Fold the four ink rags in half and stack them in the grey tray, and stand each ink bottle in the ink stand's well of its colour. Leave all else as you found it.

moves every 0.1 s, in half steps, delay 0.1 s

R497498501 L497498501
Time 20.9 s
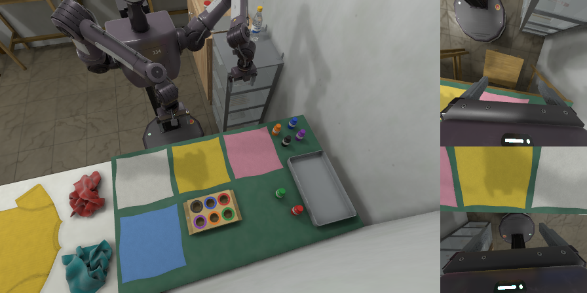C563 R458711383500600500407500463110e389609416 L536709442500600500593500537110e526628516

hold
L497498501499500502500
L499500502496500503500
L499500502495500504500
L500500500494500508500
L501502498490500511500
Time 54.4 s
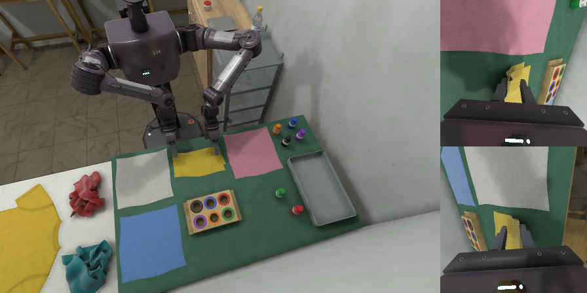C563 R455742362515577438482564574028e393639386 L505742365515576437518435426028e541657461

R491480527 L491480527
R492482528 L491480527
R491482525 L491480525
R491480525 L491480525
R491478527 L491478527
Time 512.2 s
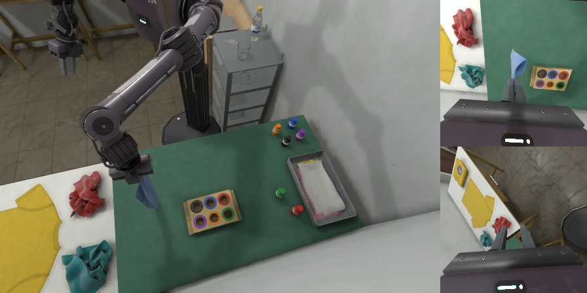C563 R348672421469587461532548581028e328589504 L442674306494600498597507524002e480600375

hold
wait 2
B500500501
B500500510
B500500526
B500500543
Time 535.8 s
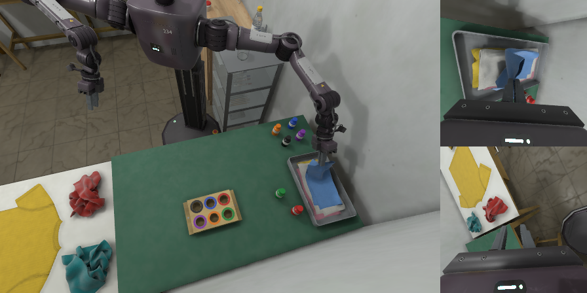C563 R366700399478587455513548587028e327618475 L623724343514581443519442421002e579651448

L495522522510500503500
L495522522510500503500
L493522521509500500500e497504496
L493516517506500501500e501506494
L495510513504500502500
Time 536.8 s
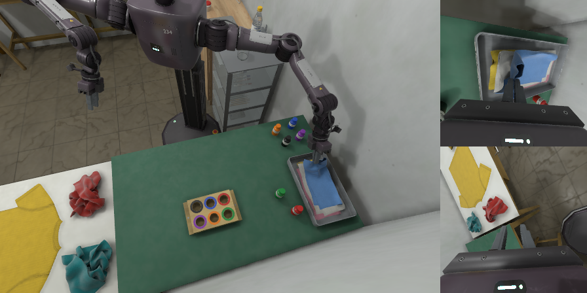C563 R366700399478587455513548587028e327618475 L622731349512586451520450416002e579652447

hold
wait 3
L497502505
L497506510503500499500
L497510514504500500500
L496514516506500501500
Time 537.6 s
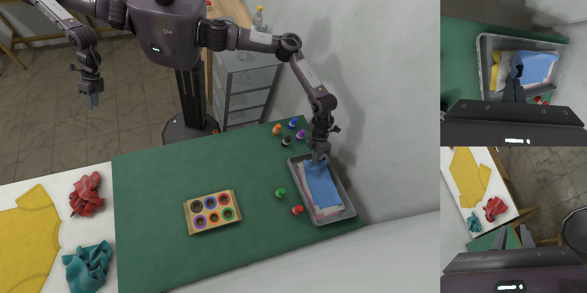C563 R366700399478587455513548587028e327618475 L622733350512587453520451415002e579652447

L496516516
L496516516506500501500
L496518516506500501500
L497516514505500503500
L498512512504500502500
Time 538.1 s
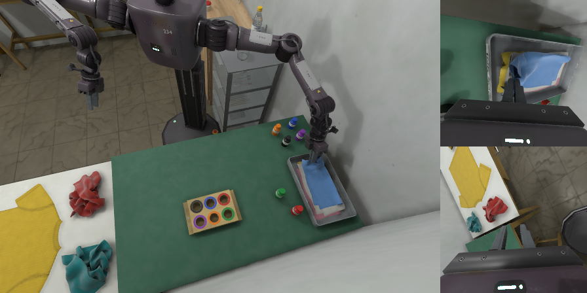C563 R366700399478587455513548587028e327618475 L621738354510590457521456413002e578651445

L497508510
L497504505503500499500
hold
L498498504500500500500
hold
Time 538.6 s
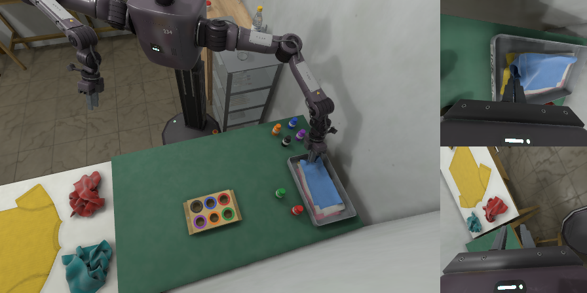C563 R366700399478587455513548587028e327618475 L621740355510590459521457412002e578651445

hold
hold
L499496502
hold
hold
L498500504500500500511
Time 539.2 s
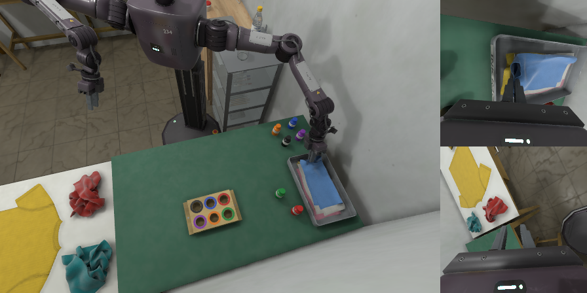C563 R366700399478587455513548587028e327618475 L621740355510590459521457412002e578651445

L497502505
hold
L498500504502500501500
L498498504
hold
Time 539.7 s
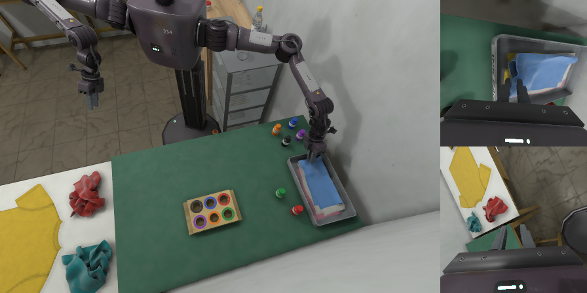C563 R366700399478587455513548587028e327618475 L621740355510591459521458412013e578651445

L498498508503500499500
L496498512506500501500
L496496512506500501500
L495494513506500501500
L495490513506500501500
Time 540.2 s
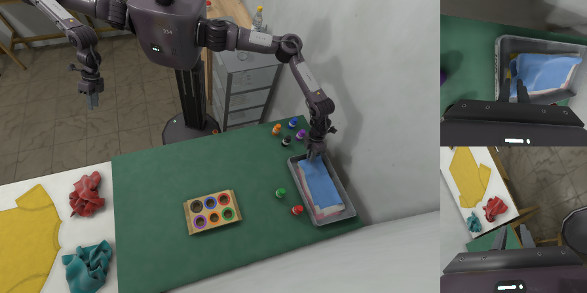C563 R366700399478587455513548587028e327618475 L621740357510592463521462410013e578651444

L495486513505500503500
L496478512504500502500
L498470508
L499466502
L499462497
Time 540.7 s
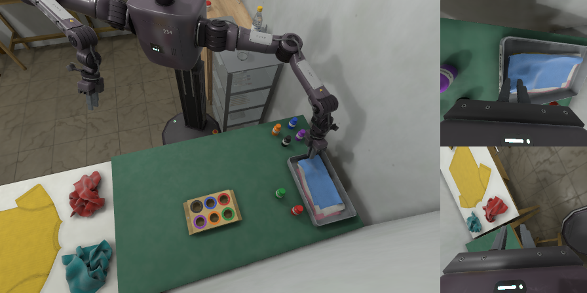C563 R366700399478587455513548587028e327618475 L620735359508594466522465409013e578650445

L498458495
L499454493
L501452494
L501456494
L499474497
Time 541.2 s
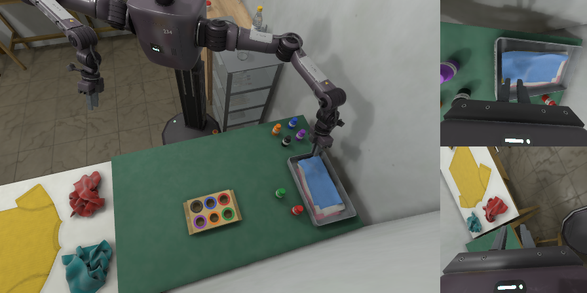C563 R366700399478587455513548587028e327618475 L621723357508594466522465409013e578649444

L497490501
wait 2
L499498502
hold
L498498508501502498503
L496498516504506493500
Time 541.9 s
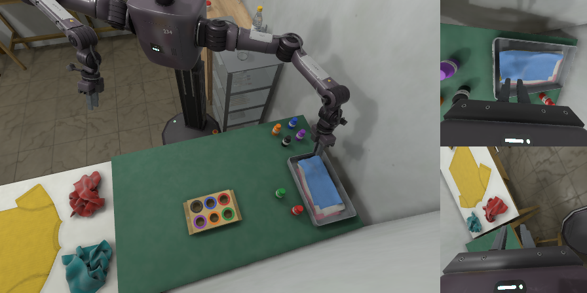C563 R366700399478587455513548587028e327618475 L621722356508594466521465409013e578649444

L494496529507512488508e501508523
L493494539507520483500e504514536
L494496546508522481513
L494498546510522481500
L492498545511524479506
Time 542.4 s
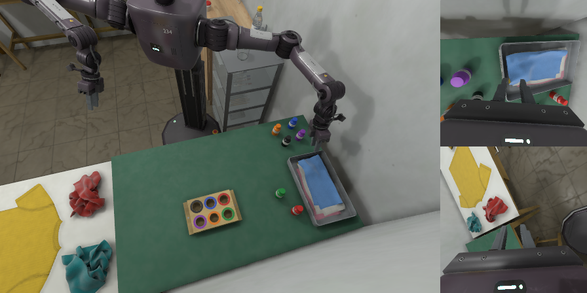C563 R366700399478587455513548587028e327618475 L619721365517594471502470405026e579652455

L490496545510524481500
L492496545510522481505
L494494546508522480500
L494496546508522480505e494502542
L492496545510522481500e494500542
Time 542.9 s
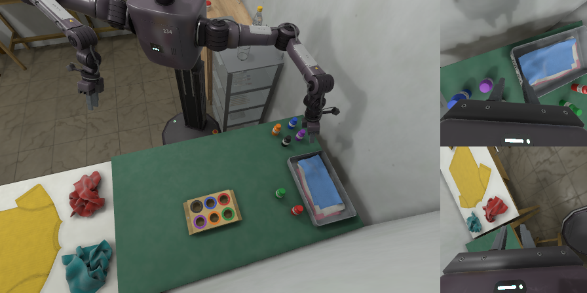C563 R366700399478587455513548587028e327618475 L618721378530592474476481405042e578652468

L492496541510522481505e493500539
L494498542508522480500e490496545
L494500537508522481505e488494539
L496504534509520482500
L495514527507514488500
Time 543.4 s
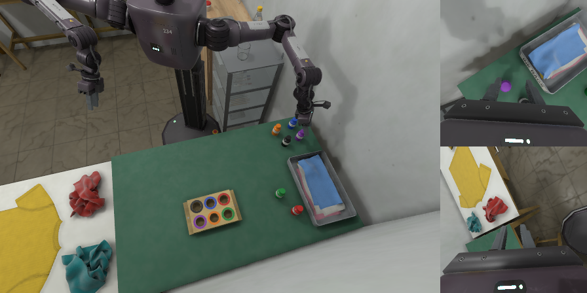C563 R366700399478587455513548587028e327618475 L616721388541588475454496411052e576650479

L496526520503508495500
L497530510
L499526506
L498516504
hold
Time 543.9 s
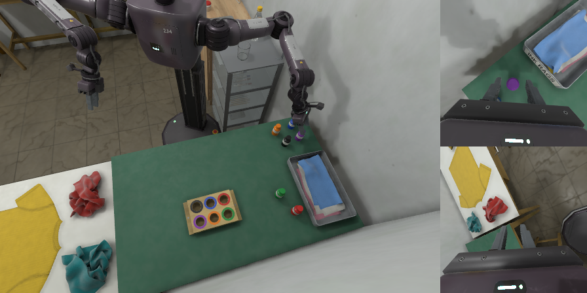C563 R366700399478587455513548587028e328618475 L616728391543586475450500414052e575650481

hold
hold
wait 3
L500498500
hold
hold
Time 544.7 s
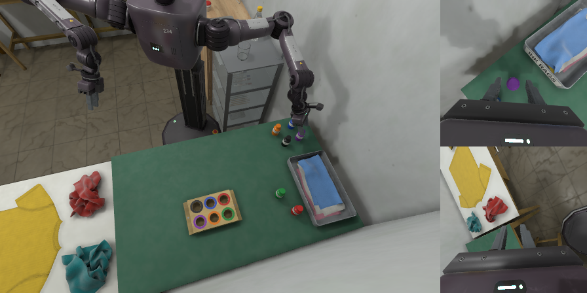C563 R366700399478587455513548587028e328618475 L616728391543586475450500414052e575650481

L499498502
hold
L499500502
L498506504
L498514504
L498520504e501508498
L498524504e500510496
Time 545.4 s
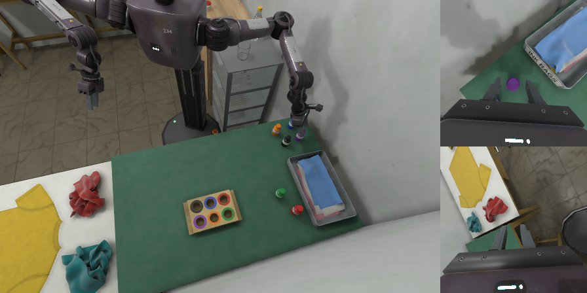C563 R366700399478587455513548587028e328618475 L616730391543586475450500414052e575651480

L499520502
L499512502
hold
hold
L498498504500500500497
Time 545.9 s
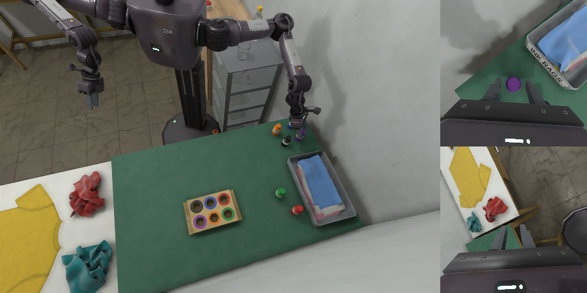C563 R366700399478587455513548587028e328618475 L616735391544586475450500414052e575651480

hold
hold
hold
L499498502500500500497
hold
L497498501498500499497
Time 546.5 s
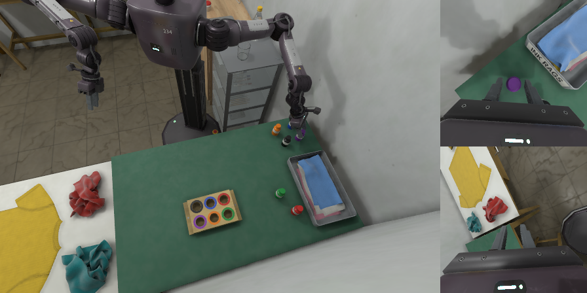C563 R366700399478587455513548587028e328618475 L616735391543587475450500414047e575651480

hold
L498498504500500500497
hold
L499498502500500500497
hold
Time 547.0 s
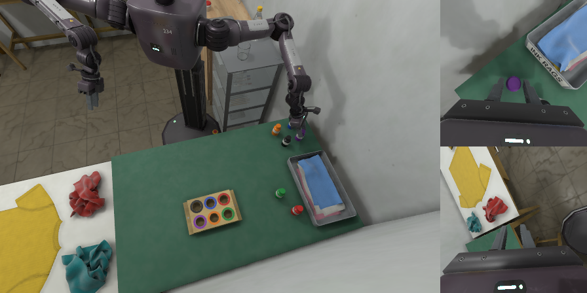C563 R366700399478587455513548587028e328618475 L616735391544586475450500414038e575651480

L499498502500500500497
hold
L499496502500500500497
hold
L498498504500500500497
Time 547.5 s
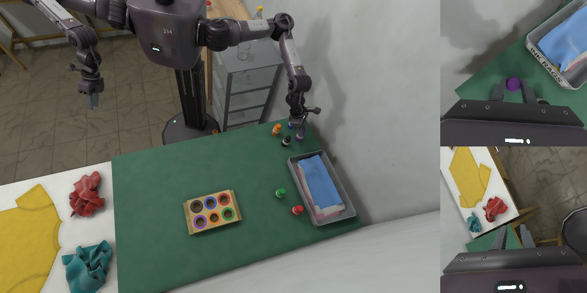C563 R366700399478587455513548587028e328618475 L616735391543586475450500414032e575651480

hold
L498498504500500500497
L499498502
L499500502498500499497
hold
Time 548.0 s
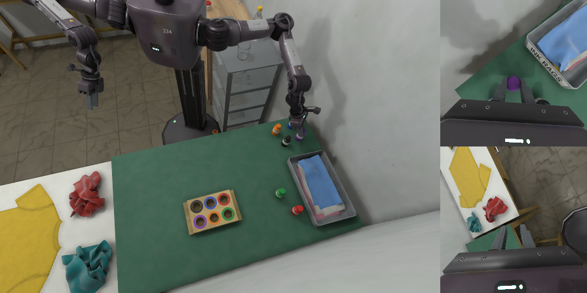C563 R366700399478587455513548587028e328618475 L616734391544586475450500414025e575651480

L502502501500500500497
L502502501
L502502501500500500497
hold
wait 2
L501488503500500500497
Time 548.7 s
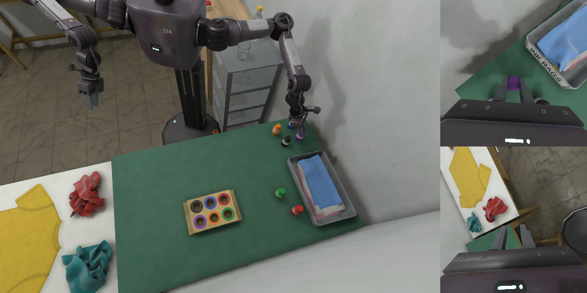C563 R366700399478587455513548587028e328618475 L616734391544586475450500414024e575651480

L501472503
L499452502e498498508
L498436504e495498504
L498430504e498494504
L494434499e501494498
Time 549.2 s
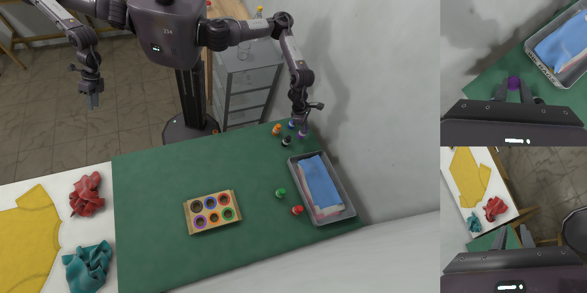C563 R366700399478587455513548587028e327618475 L616723391544586475450500414024e575650482

L481444485500504500500
L464454470500510500500e508480480
L446476456500514500500e512470468
L434492445500516500500e515486458
L427498441500518500500
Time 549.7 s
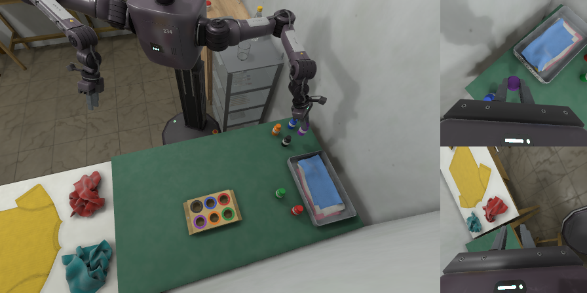C563 R366700399478587455513548587028e328618475 L607712383541586471443500418024e577646476

L427498441500518500500
L429500442500518500500
L428498440500518500500
L429498442500518500500
L429498442498518499500e505506439
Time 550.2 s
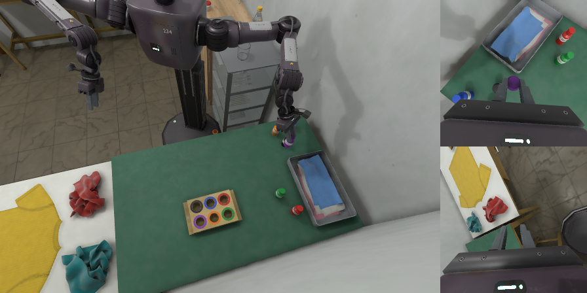C563 R366700399478587455513548587028e328618475 L587712366536587465430500429024e579645460

L429498442498520499500e500508439
L429498442500520500500e496506435
L427498441500518500500
L427498441500518500500
L428500444500518500500
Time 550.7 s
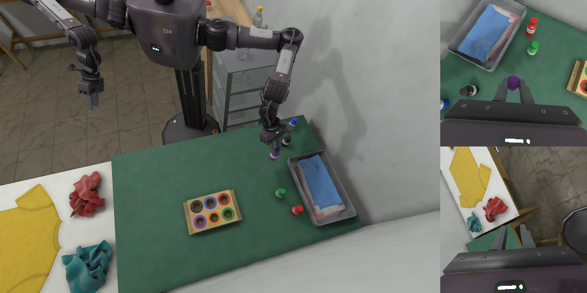C563 R366700399478587455513548587028e328618475 L567712349529586459418501443024e578646442

L428498444499518502500
L427496441497518501500
L427496441498518499500
L428498444500518500500
L428500444500520500500
